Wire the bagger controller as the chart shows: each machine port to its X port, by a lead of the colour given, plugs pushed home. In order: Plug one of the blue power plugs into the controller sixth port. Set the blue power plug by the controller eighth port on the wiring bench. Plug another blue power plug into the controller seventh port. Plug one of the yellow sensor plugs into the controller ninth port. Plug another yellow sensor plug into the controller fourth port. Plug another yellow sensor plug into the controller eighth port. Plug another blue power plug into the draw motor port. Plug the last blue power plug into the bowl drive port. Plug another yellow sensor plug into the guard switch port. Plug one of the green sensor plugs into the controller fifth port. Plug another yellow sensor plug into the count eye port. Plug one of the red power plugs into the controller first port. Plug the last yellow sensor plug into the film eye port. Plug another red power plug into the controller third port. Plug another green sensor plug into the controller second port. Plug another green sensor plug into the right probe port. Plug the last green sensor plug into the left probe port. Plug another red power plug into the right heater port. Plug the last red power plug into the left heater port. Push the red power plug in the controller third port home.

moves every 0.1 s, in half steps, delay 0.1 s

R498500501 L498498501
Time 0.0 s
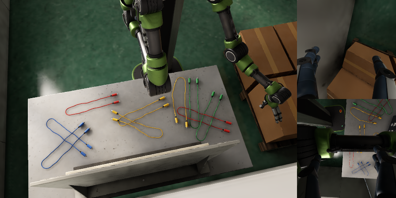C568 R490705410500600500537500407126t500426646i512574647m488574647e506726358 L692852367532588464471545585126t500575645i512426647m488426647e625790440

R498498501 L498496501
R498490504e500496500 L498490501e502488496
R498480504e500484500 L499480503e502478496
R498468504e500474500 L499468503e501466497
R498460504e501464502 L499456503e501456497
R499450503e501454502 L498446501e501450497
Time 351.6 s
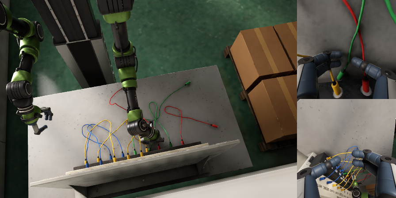C568 R375775326525597496515501599024t500479629i512520631m488520630e352735430 L501827315500600492600500493021t500520630i512483631m488481631e467747402

L502502503
L507502503
L509504503
L508506502t500500501
L504508502m500501500
hold
Lm500501499
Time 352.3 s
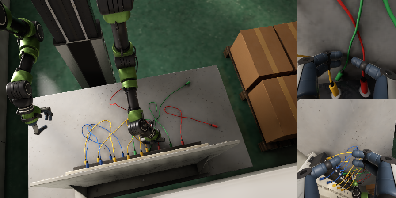C568 R375775326525597496515501599024t500479629i512520631m488520630e352735430 L502827315500600492600500493020t500519630i512483631m488481631e467747401

L501504502t500501500
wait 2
Lt500495500i500505500m500505500
hold
Li500505500m500505500
Lt500496501i500505500m500505500
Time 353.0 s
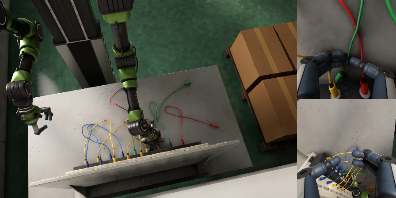C568 R375775326525597496515501599024t500479629i512520631m488520630e352735430 L502828315500600492600500493012t500514629i512486631m488485631e467747401

Lt500496501i500505500m500505500
Lt500496501i500505500m500505500
Lt500496501i500505500m500505500
Lt500495500i500505500m500505500
Lt500495500i500505500m500505500
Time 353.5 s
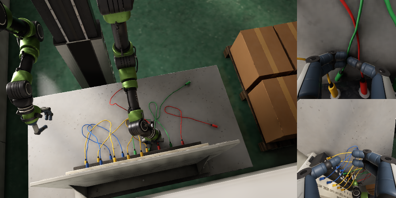C568 R375775326525597496515501599024t500479629i512520631m488520630e352735430 L502828315500600492600500493000t500509629i512493631m488492631e467747401

Lt500499500i500506499m500506499
Li500506499m500506499
Lt500499499i500502498m500502498
Lt500491494i500506495m500506495
Lt500484489i500511492m500511492
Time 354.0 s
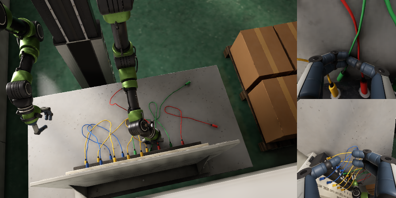C568 R375775326525597496515501599024t500479629i512520631m488520630e352735430 L502828315500600492600500493000t500509630i512496631m488495631e467747401

Lt500480485i500515490m500515490
Lt500482486
hold
hold
L499498503m500512492
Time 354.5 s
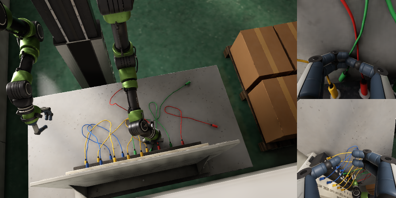C568 R375775326525597496515501599024t500479629i512520631m488520630e352735430 L502828315499600493600500493000t500506628i512497630m488498629e467747401

L499494503
L502490506
L502488511
L503488515
L503488522
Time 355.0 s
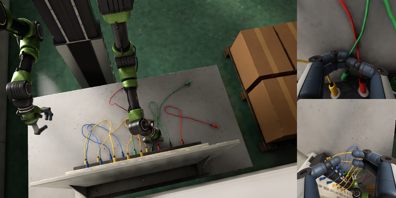C568 R375775326525597496515501599024t500479629i512520631m488520630e352735430 L502827316499600493600500493000t500506628i512497630m488498629e467747402

L504488524
L504486524
L502490521
hold
hold
